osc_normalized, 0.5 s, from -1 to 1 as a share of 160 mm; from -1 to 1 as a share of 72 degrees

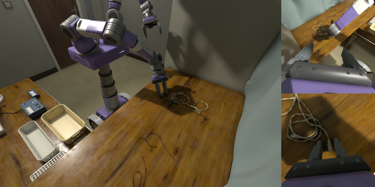R 596 -1 18, 50 -27 -82, -47 -88 0, 40. L 362 211 302, 64 -49 -59, -71 -66 -23, 94. Camera 867 -600 579, -45 59 -66, 80 61 0

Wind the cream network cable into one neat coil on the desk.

[0.000, 0.000, 0.000, 0.000, 0.000, 0.000, 1.00, 0.000, 0.000, 0.000, 0.000, 0.000, 0.000, -1.00]
